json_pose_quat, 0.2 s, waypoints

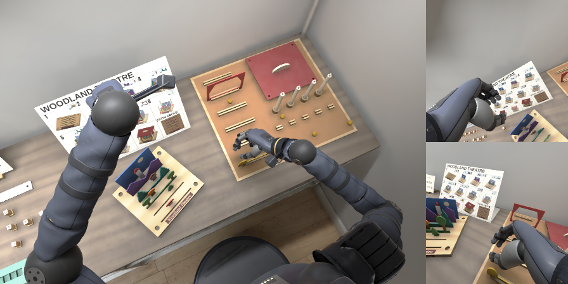R 455 -220 120, 14 51 -85, 99 -8 11, 17, tips 15 31 125, 24 62 126, 6 63 125, -10 40 66, -21 39 60. L 610 25 446, 0 0 -100, -100 0 0, 30, tips 15 -24 124, 21 -69 126, 4 -69 125, -12 -70 122, -27 -72 109. Base. Camera 249 28 1083, 28 -19 -94, -56 -83 0
{"right": {"position": [0.455, -0.220, 0.120], "rotation": [0.142, -0.697, -0.662, -0.236], "gripper": 0.017, "thumb": [0.015, 0.031, 0.125], "index": [0.024, 0.062, 0.126], "middle": [0.006, 0.063, 0.125], "ring": [-0.010, 0.040, 0.066], "little": [-0.021, 0.039, 0.060]}, "left": {"position": [0.610, 0.025, 0.446], "rotation": [0.000, 0.707, -0.707, 0.000], "gripper": 0.030, "thumb": [0.015, -0.024, 0.124], "index": [0.021, -0.069, 0.126], "middle": [0.004, -0.069, 0.125], "ring": [-0.012, -0.070, 0.122], "little": [-0.027, -0.072, 0.109]}, "base": [0.000, 0.000, 0.000]}

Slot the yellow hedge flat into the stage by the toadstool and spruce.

{"right": {"position": [0.437, -0.270, 0.119], "rotation": [0.166, -0.700, -0.644, -0.262], "gripper": 0.016, "index": [0.023, 0.062, 0.126], "ring": [-0.010, 0.040, 0.065], "little": [-0.021, 0.039, 0.059]}, "left": {"position": [0.609, 0.025, 0.447], "gripper": 0.029}}
